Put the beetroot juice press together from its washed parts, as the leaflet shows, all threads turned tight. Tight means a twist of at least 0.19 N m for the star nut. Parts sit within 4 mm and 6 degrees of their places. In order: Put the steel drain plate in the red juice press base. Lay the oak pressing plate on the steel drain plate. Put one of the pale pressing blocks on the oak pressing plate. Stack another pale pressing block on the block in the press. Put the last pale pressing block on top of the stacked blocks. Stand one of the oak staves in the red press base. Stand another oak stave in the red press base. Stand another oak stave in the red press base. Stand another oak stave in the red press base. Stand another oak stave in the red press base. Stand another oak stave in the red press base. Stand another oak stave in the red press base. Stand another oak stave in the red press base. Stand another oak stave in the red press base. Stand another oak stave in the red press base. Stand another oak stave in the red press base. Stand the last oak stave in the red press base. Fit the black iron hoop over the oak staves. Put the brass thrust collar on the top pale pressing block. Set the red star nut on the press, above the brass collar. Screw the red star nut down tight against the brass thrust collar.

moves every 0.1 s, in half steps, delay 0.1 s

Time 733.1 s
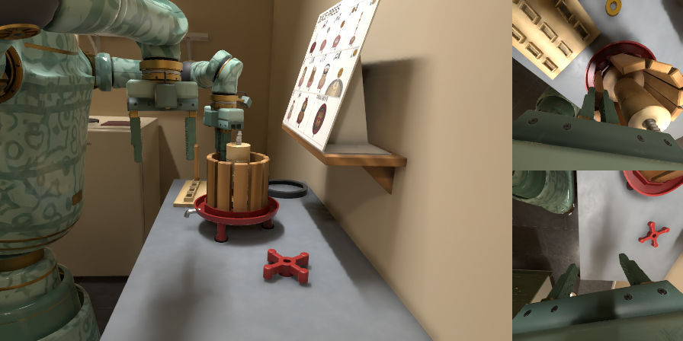C514 R463535403504599488592500538076e442480340 L481550477500600500562500421011e450499542

hold
hold
L500500500
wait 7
L500500500500500500521
hold
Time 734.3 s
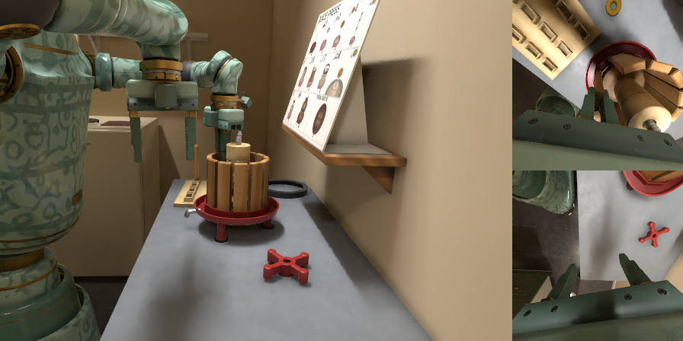C514 R463535403504599488592500538076e442480340 L482550477500600500562500421022e450499542

hold
hold
L497494501
L497486501
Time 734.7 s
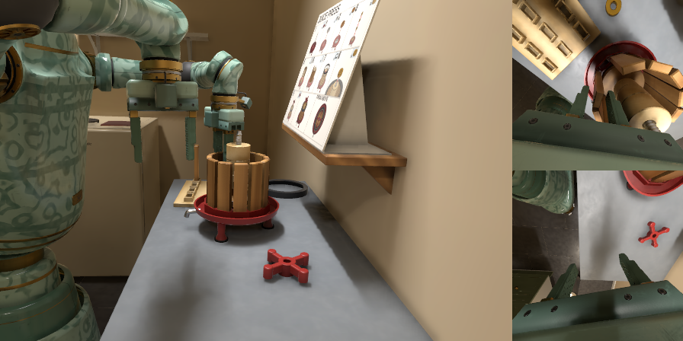C514 R463535403504599488592500538076e442480340 L481550477500600500562500421032e450499542

L499474502
L498460503500498500500
L495452511500492500500
L489458527500482500500
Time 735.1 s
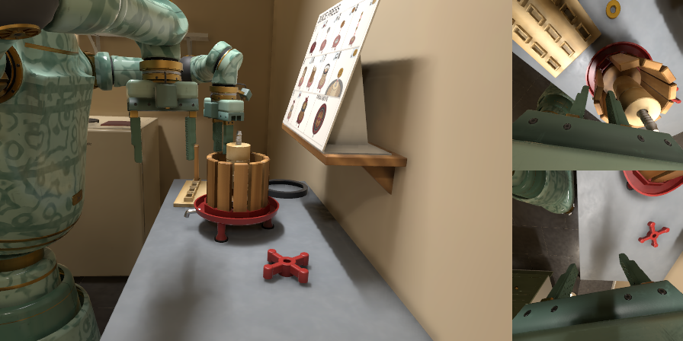C514 R463535403504599488592500538076e442480340 L481544478500600500563500422032e450495542

L484470542500474500503
L475484563500470500500
L468498580502466501500
L464510589502466501500
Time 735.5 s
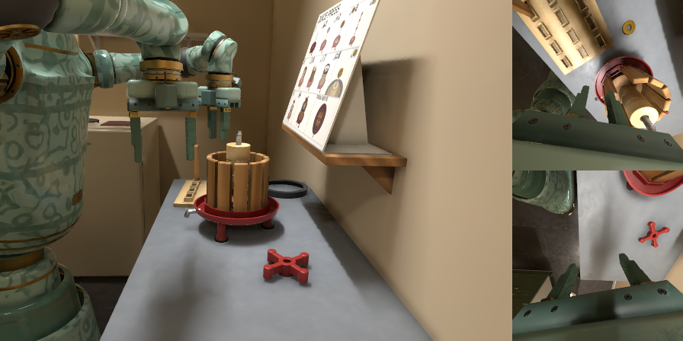C514 R463535403504599488592500538076e442480340 L477538489501600500578499437032e445489551

L462518593502466501503
L463522595501466503503
L464524596499468502500
L463524595500468500500
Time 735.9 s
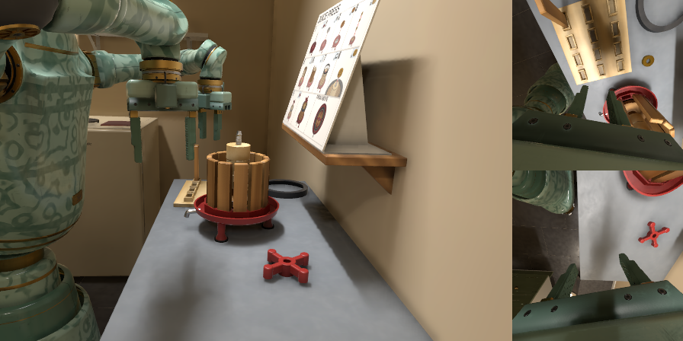C514 R463535403504599488592500538076e442480340 L468543512500600499592499462035e428491573

L463524595502468501500
L461524597502466501500
L463524595502466501500
L466522590502470501500
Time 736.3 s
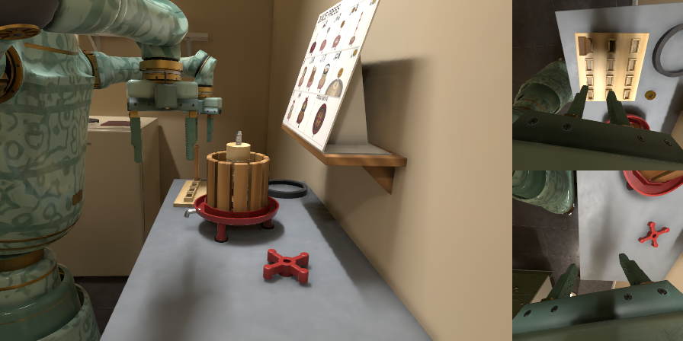C514 R463535403504599488592500538076e442480340 L459549533500600500599499487035e409495585

L468520580502474501500
L477514557502480501500
L487508534502488501500
L494504516
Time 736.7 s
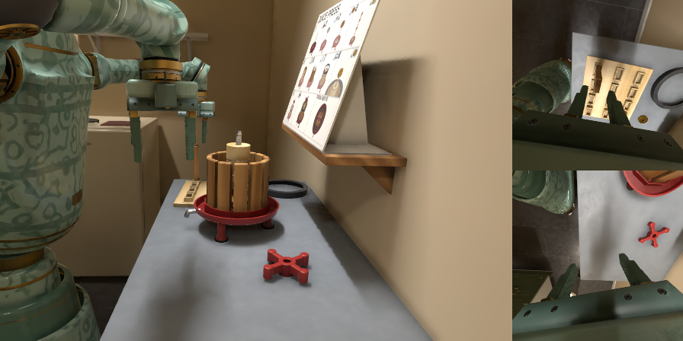C514 R463535403504599488592500538076e442480340 L454552546500600500600500502035e397497590

hold
hold
hold
L500506500
L501514498
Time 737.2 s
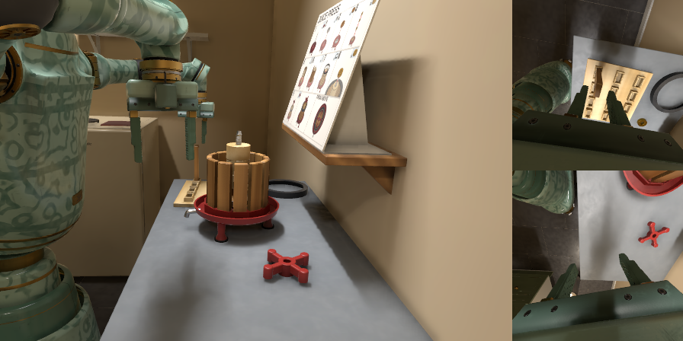C514 R463535403504599488592500538076e442480340 L454553547500600500600500502035e397497590

L499524497
L499530497
L498526499
L500518500
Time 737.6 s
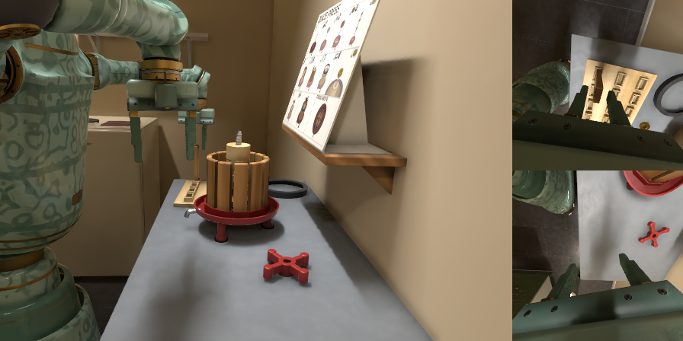C514 R463535403504599488592500538076e442480340 L454559546500600501600500502035e397499590

hold
hold
hold
L500500500498500499465
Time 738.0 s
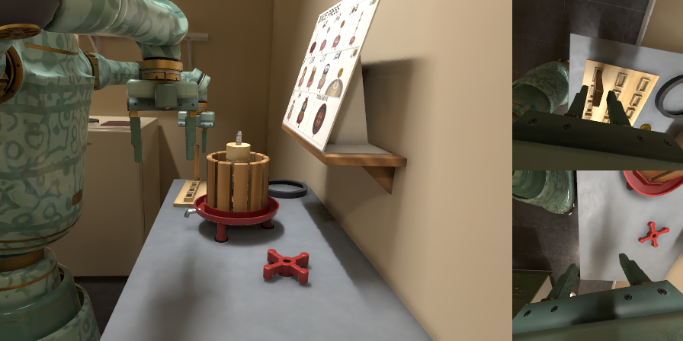C514 R463535403504599488592500538076e442480340 L454560546500600501600500502035e397499590

hold
hold
hold
L498492499
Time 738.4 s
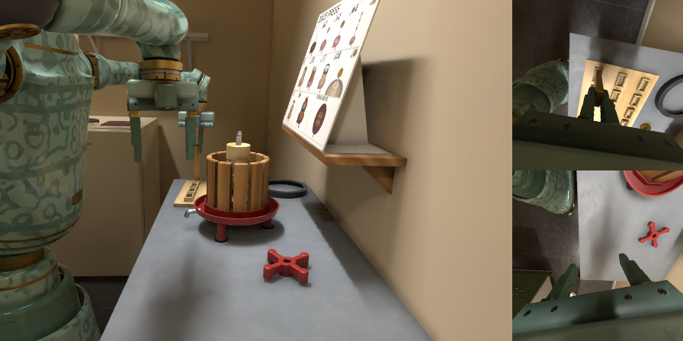C514 R463535403504599488592500538076e442480340 L454560546500600500600500502011e397499590

L497478501
L501468496500504500500
L504466486502508501500
L508466474502516501500
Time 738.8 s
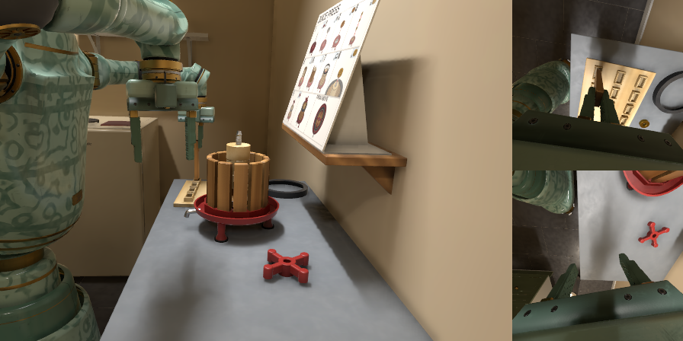C514 R463535403504599488592500538076e442480340 L455554545500600500600500499011e398498590

L511466459500526500500
L515466450500532500500
L517466446500534500500
L517466446498534499500
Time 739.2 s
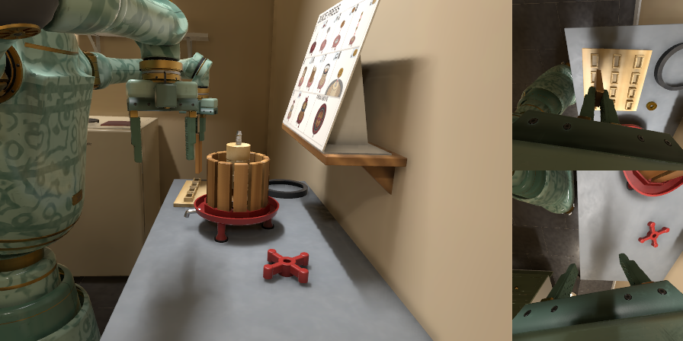C514 R463535403504599488592500538076e442480340 L457548536500600501598500480011e405496587

L515466445498534499500
L517468446500534500500
L520470446500534500500
L521474447500534500500
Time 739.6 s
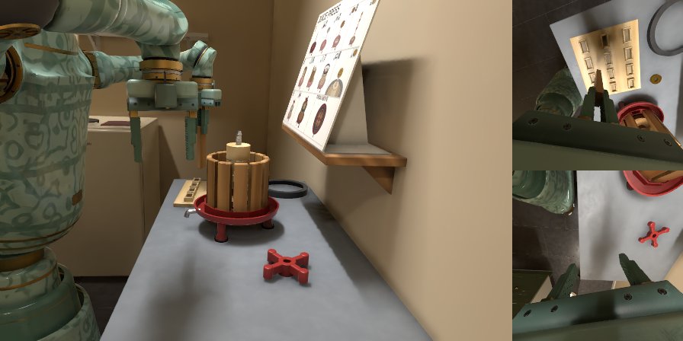C514 R463535403504599488592500538076e442480340 L462540523500600500588500452011e419491580

L522478450500536500500
L523484451498534499500
L527490453498534499500
L531494453498534499500
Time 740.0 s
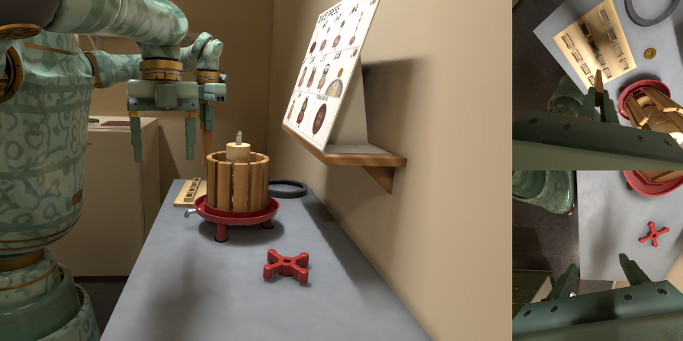C514 R463535403504599488592500538076e442480340 L468536512500600500571500430011e429490572

L531500453500534500500
L533504455501534498500
L536506457499534497500
L538510458498534499500
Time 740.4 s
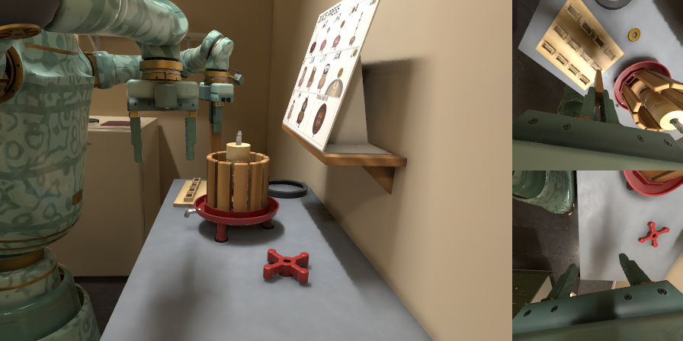C514 R463535403504599488592500538076e442480340 L476537502500600501550501414011e439492562

L538510458498534499500
L537512460499536497500
L537512460499534497500
L536514457498530499500
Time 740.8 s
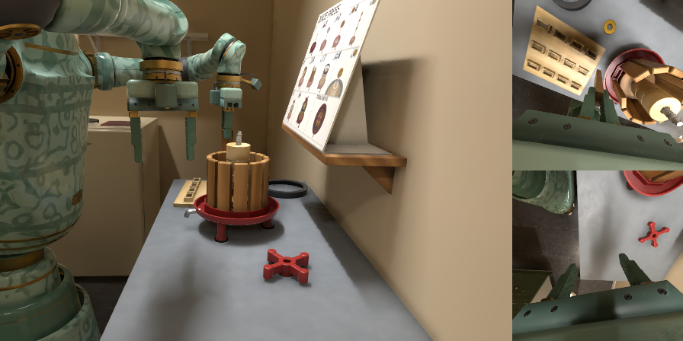C514 R463535403504599488592500538076e442480340 L485539493500600500525500403011e446497552

L530516452500524500500
L520514456501516498500
L509512465
L503508478
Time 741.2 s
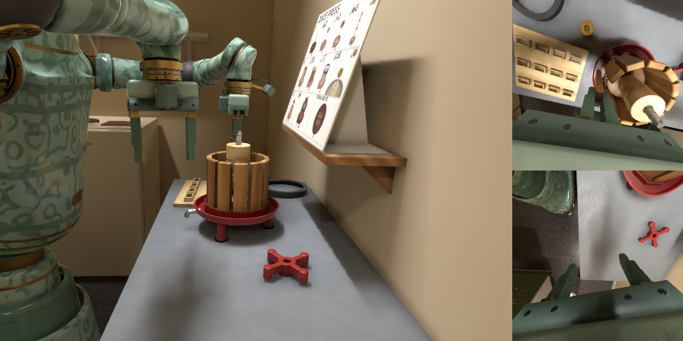C514 R463535403504599488592500538076e442480340 L489543484499600501513501401011e450499544

L499502490498500499500
L498500499
hold
hold
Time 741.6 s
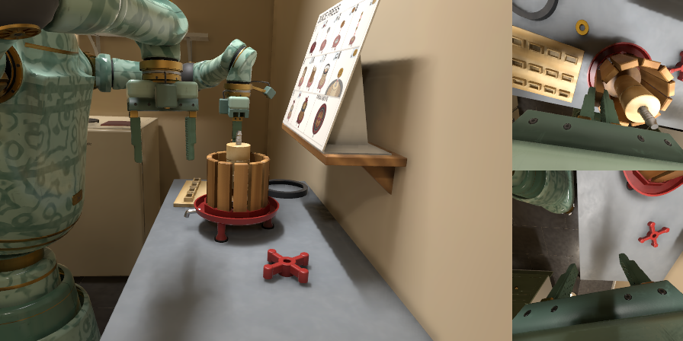C514 R463535403504599488592500538076e442480340 L490543482500600500512500401011e450500541

L499500497
L499502494
L497506493
L498508496
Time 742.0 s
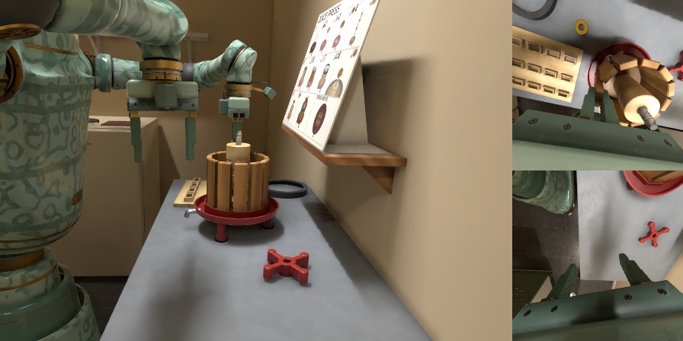C514 R463535403504599488592500538076e442480340 L490544481500600500513500401011e451501541

L498510499
L500510500
L500508500
L500510500
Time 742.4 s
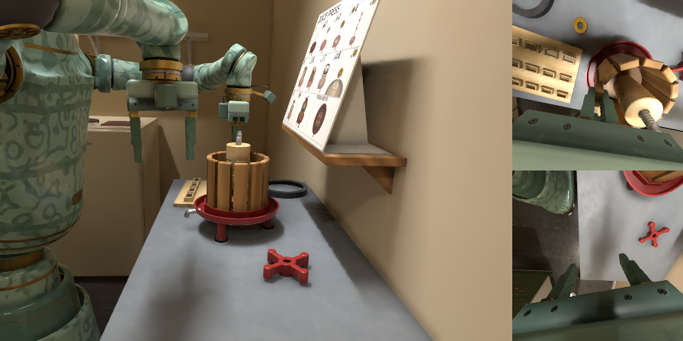C514 R463535403504599488592500538076e442480340 L490546481499600500513500401011e451502540

L500512500
L500512500
L502510501
L502508501
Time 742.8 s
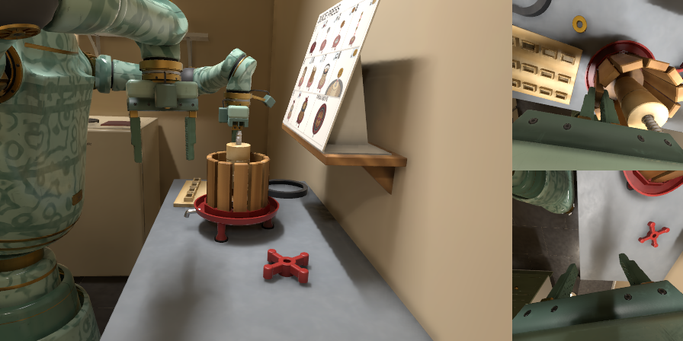C514 R463535403504599488592500538076e442480340 L489549481499600500513500401011e451504541

L500510500
L500508500
hold
L500500500
hold
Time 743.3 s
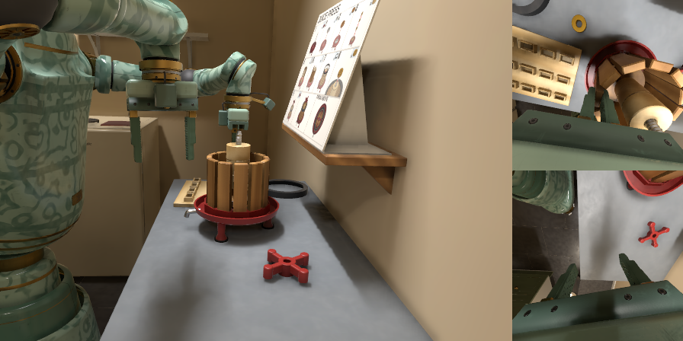C514 R463535403504599488592500538076e442480340 L489550481499600500513500401011e451505541

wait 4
L502500501501500498521
hold
hold
hold
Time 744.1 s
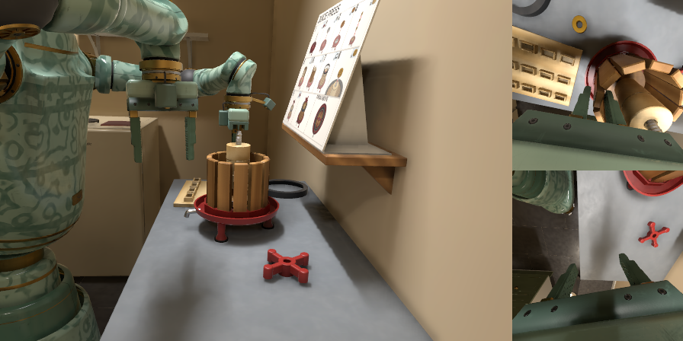C514 R463535403504599488592500538076e442480340 L490551481500600500513500401032e451505540

L497492501
L497480501
L498466503500498500500
L495454511500496500500
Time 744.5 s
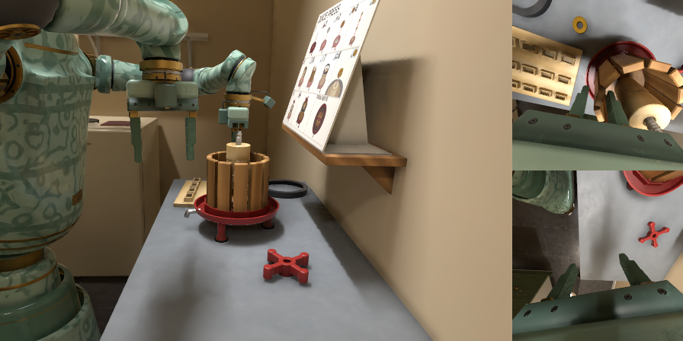C514 R463535403504599488592500538076e442480340 L490548481500600500513500401032e451502541

L488446525500490500504
L479444549500480500500
L475448565500474500504
L479456575499468502500
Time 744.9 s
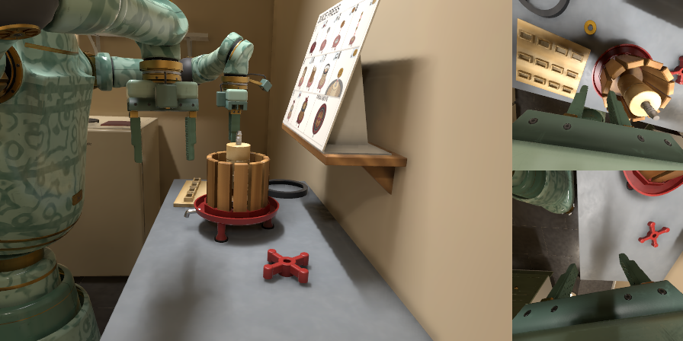C514 R463535403504599488592500538076e442480340 L486536489501600500524500403040e446493550

L486472578499466502500
L496494574502466501500
L508516570502466501500
L522536568502466501500
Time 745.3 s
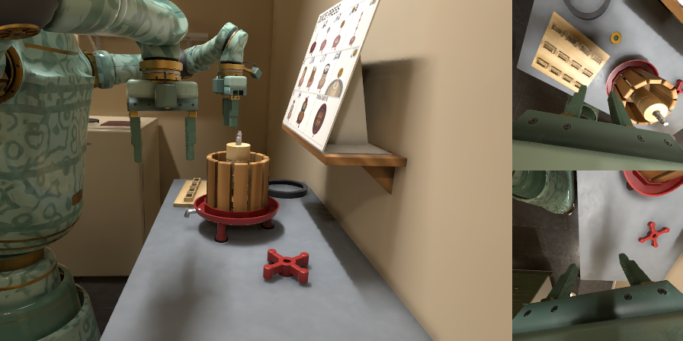C514 R463535403504599488592500538076e442480340 L484532505501600500548500412040e439491562

L531552564500466500503
L536562561500466500500
L538566559500466500500
L539568560501466498500
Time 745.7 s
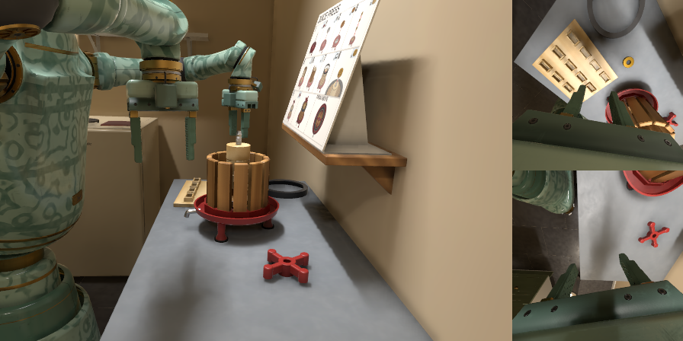C514 R463535403504599488592500538076e442480340 L490543518500600500567500425043e437496565

L540568563501466498500
L539568560501466498500
L539568560501466498500
L539568560501466498500
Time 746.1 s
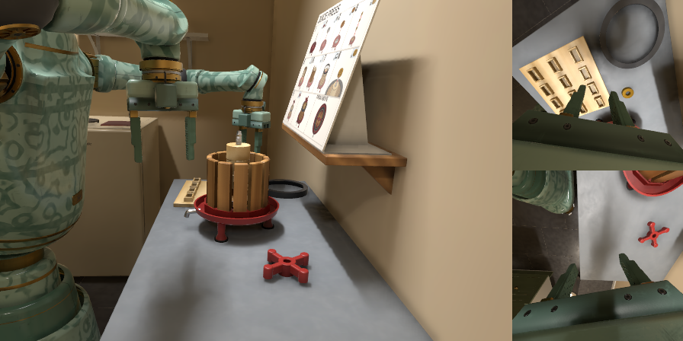C514 R463535403504599488592500538076e442480340 L500560533500600500586501448043e436507565

L538566559501468498500
L536562553501470498500
L530550544501474498500
L520534531501484498500
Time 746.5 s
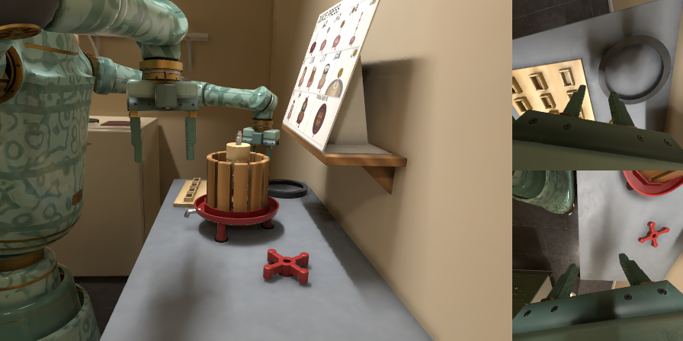C514 R463535403504599488592500538076e442480340 L507573545499600501595501468043e438512562

L512518518499490497500
hold
L500500500501500498500
hold
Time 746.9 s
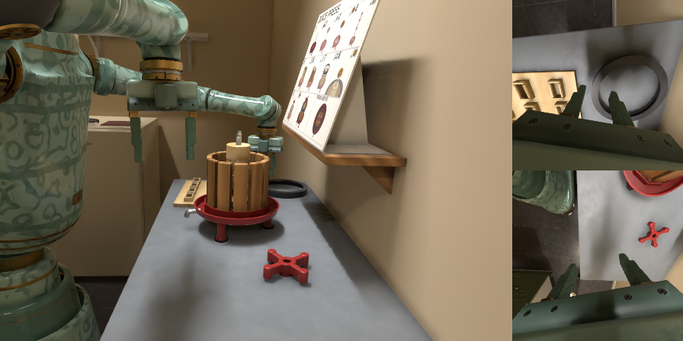C514 R463535403504599488592500538076e442480340 L510578549500600500597500477043e439514559

hold
L498508499
L496520499
L494532498
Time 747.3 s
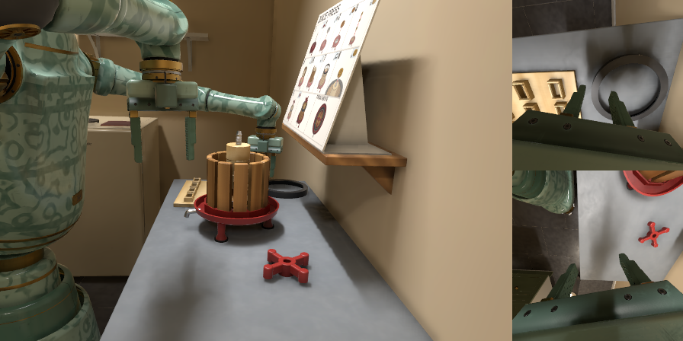C514 R463535403504599488592500538076e442480340 L510580549500600501597500476043e439515559

L494540498
L497536498
L498524499
L498510499
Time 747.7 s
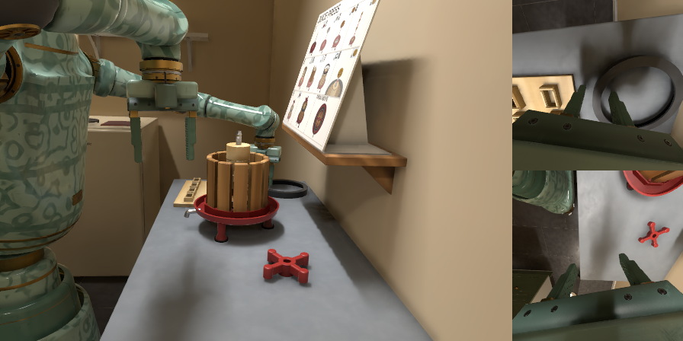C514 R463535403504599488592500538076e442480340 L509588549500600501597500476043e439519558

hold
L500500500
L500500500498500499460
L500498500498500499460
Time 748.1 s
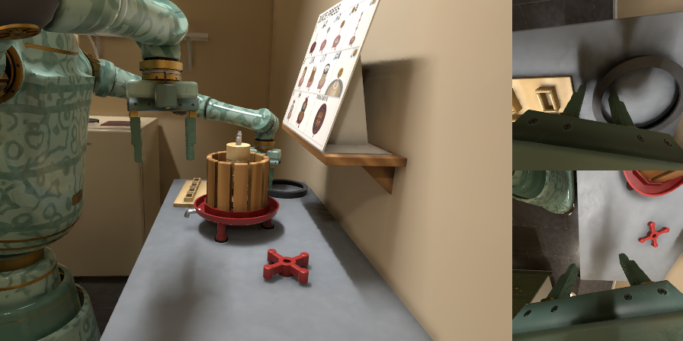C514 R463535403504599488592500538076e442480340 L509588549500600501597500476043e439520558

L499498502500500500462
hold
L498496499
L498490499
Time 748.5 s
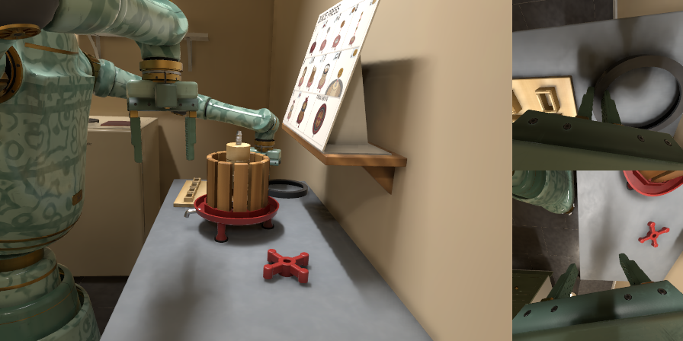C514 R463535403504599488592500538076e442480340 L509588549500600500597500476015e439519558

L498480499
L496468495
L492464490
L491466489
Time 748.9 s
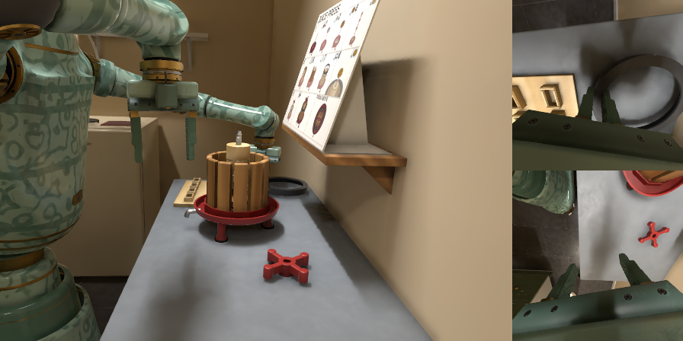C514 R463535403504599488592500538076e442480340 L508584548499600500597501476015e438517560

L491476492
L493486496
hold
hold
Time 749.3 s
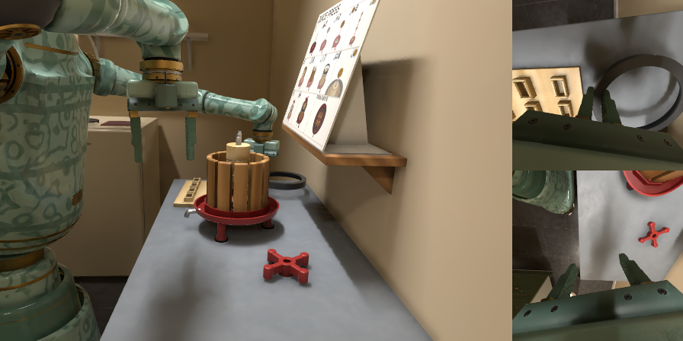C514 R463535403504599488592500538076e442480340 L507580547499600500597501476015e437516562

L501496498499500497500
L499494497
L493486493
L484476484499500497500
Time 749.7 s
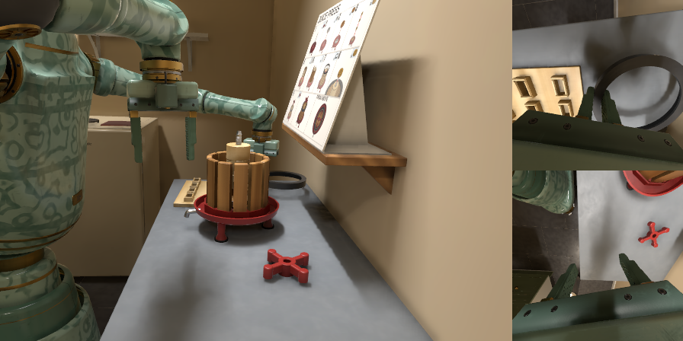C514 R463535403504599488592501538076e442480340 L507580546500600500597501476015e437516562

L470460470
L457444457
L448434448e484460528
L446428444
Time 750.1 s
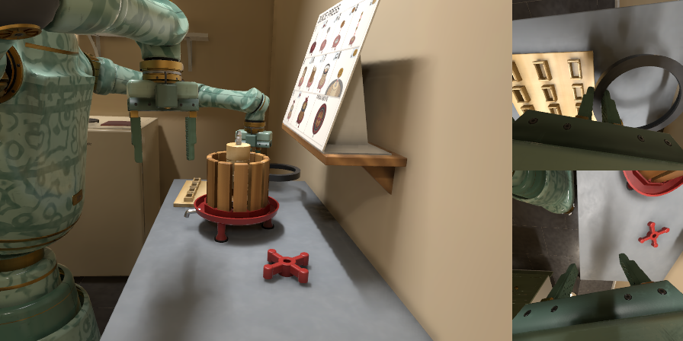C514 R463535403504599488592501538076e442480340 L498569537501600501597499477015e433510568

L444428443
L444428443
L444428443
L444428443
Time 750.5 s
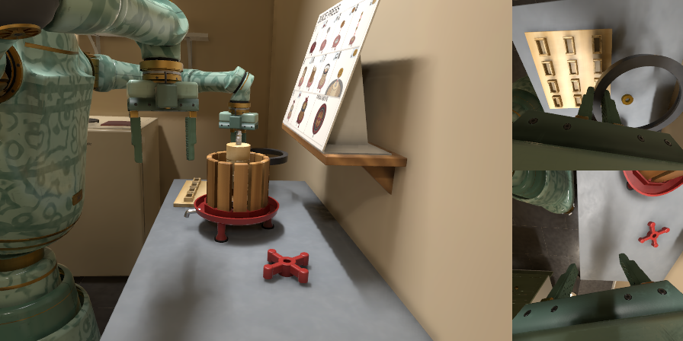C514 R463535403504599488592501538076e442480340 L486554525501600501597499477015e431501571

L444428443
L444428443
L444428443
L445428442
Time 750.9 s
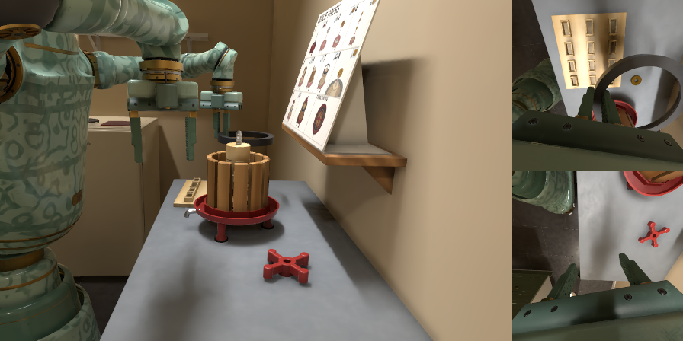C514 R463535403504599488592501538076e442480340 L474538512501600500597499477015e431490570

L451430436
L459432429
L473440419
L488452410
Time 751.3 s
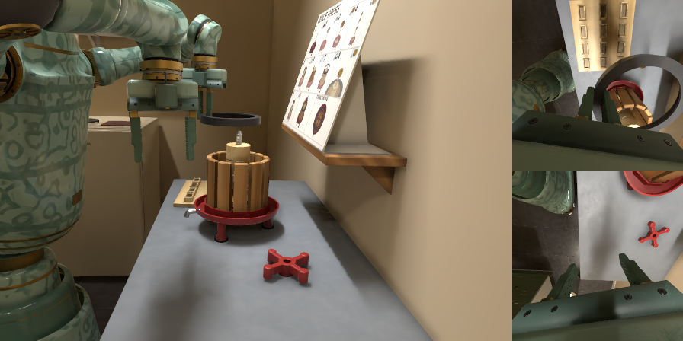C514 R463535403504599488592501538076e442480340 L466525497501600500597499477015e436477562

L509466405
L524476403
L534488410
L536498418
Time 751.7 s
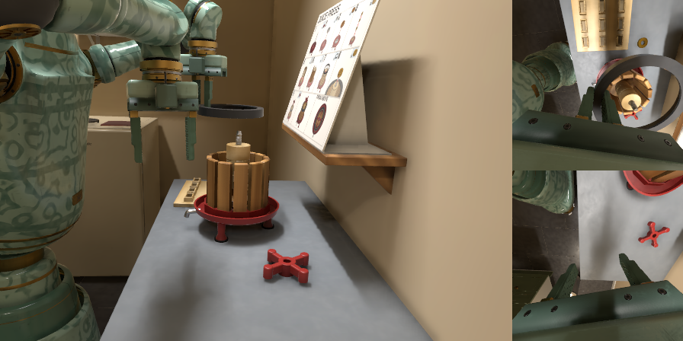C514 R463535403504599488592501538076e442480340 L470520476500600501597500476015e445471543

L526518443
L517540468499500497500
L508562488
L502574497
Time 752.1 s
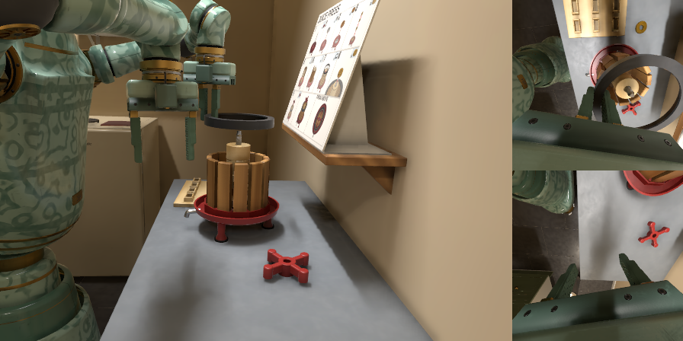C514 R463535403504599488592500538076e442480340 L474528468500600501597500476015e449477535

L500560500
L499536502
L499516502
hold
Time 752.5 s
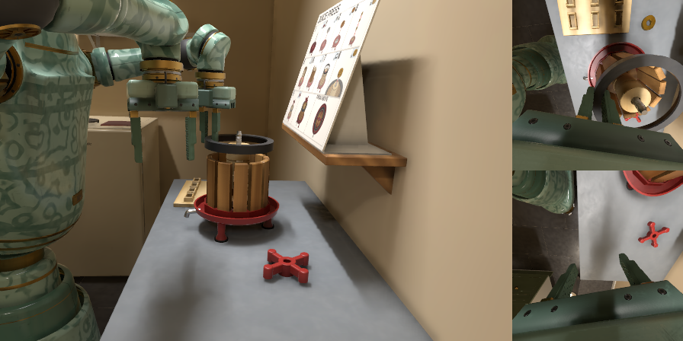C514 R463535403504599488592500538076e442480340 L474538468500600501597500476015e451484535

hold
hold
L498498499499500502500
L498502499497500508500
L498506499497500508500
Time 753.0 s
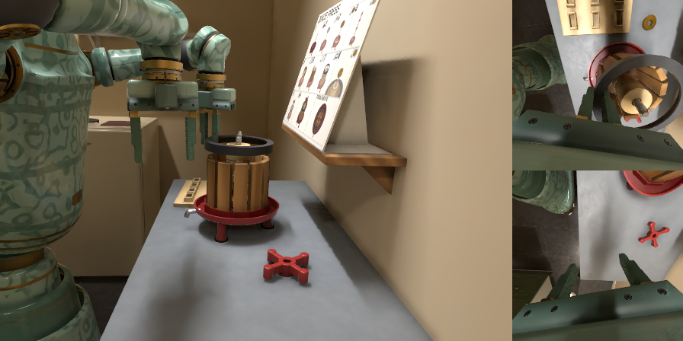C514 R463535403504599488592500538076e442480340 L474539468498600500597502476015e451485535

L499508502
L499508502501500498500
L498508499
L498508499
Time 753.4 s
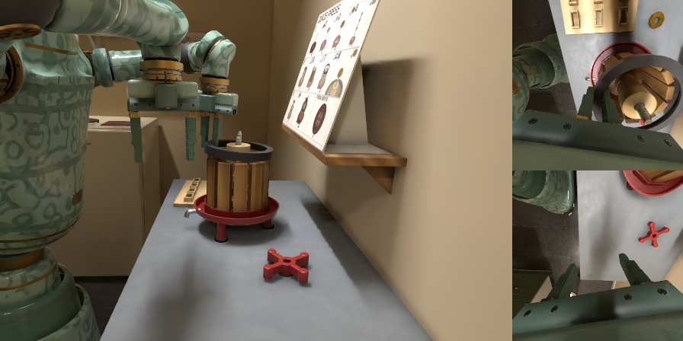C514 R463535403504599488592500538076e442480340 L474541468495600500597505476015e451486535

L500508500
L500506500
L498506499
L498508499
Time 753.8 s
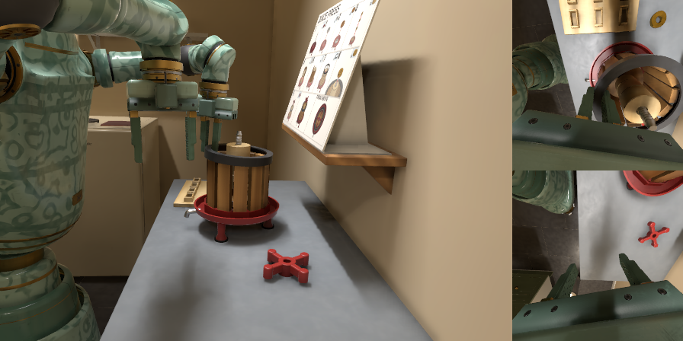C514 R463535403504599488592500538076e442480340 L474544468495600500597505476015e452488535

L500508500
L497496501
L497496501
hold
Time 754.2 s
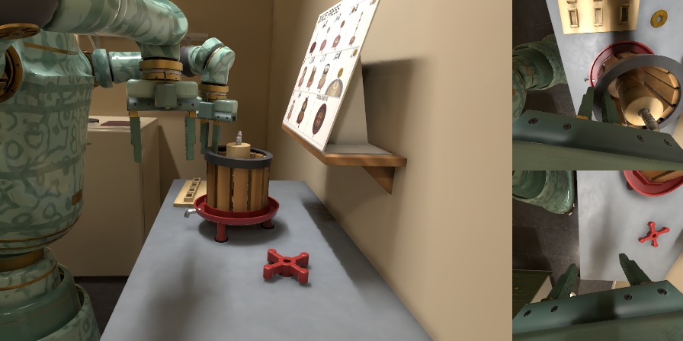C514 R463535403504599488592500538076e442480340 L474544468495600500597505476015e452488535

hold
hold
hold
L500494500
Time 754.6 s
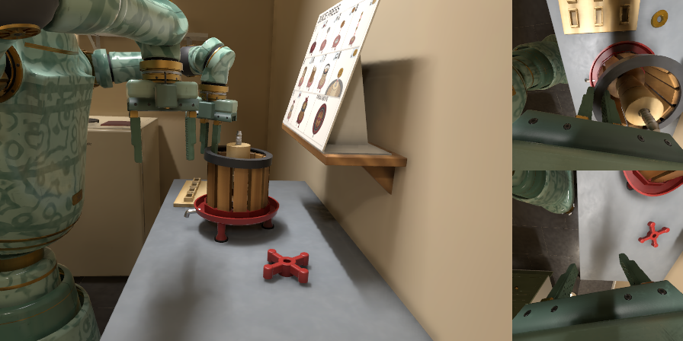C514 R463535403504599488592500538076e442480340 L474544468495600500597505476015e452488535

L500492500
hold
hold
hold
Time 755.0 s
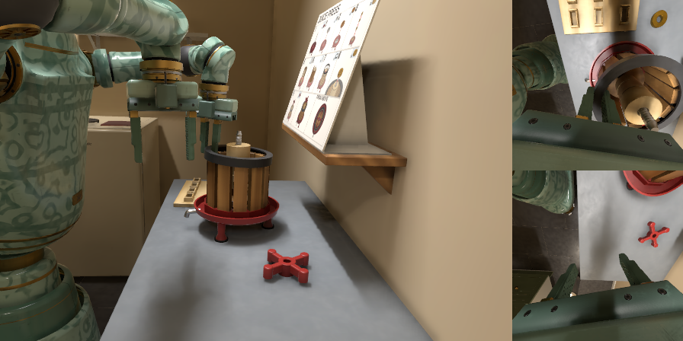C514 R463535403504599488592500538076e442480340 L474544468495600500597505476015e452488535

hold
hold
hold
hold
